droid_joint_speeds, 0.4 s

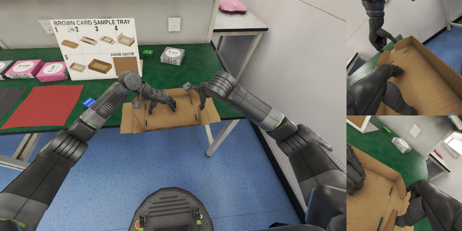R joints 58 39 -51 109 30 -89 58, 553 -192 58, 2 -1 -100, 99 -14 2, 50, tips 15 3 125, 15 91 127, 6 44 73, -10 40 65, -21 39 59. L joints 62 16 -50 77 74 -75 -43, 540 -1 15, 0 -3 -100, -8 100 -3, 96, tips 15 12 122, 21 -105 124, 4 -107 125, -12 -106 122, -28 -104 103. Torso joints 187. Base. Head -6 46. Camera 148 -8 529, 57 -7 -82, -10 -99 2

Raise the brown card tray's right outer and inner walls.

[-0.12, 0.39, 0.13, 0.06, 0.31, 0.51, -0.46, 0.49, -0.003, -0.021, -0.005, -0.002, 0.014, -0.006, 0.000, 0.000, 0.006, 0.000, 0.000, 0.005, -0.001, 0.000, 0.006, 0.00, 0.00, 0.00, 0.00, 0.00, 0.00, 0.00, 0.08, 0.000, 0.000, 0.000, 0.000, 0.000, 0.000, 0.000, 0.000, 0.000, 0.000, 0.000, 0.000, 0.000, 0.000, 0.000, 0.000, 0.000, 0.000, 0.000, 0.00, 0.00]
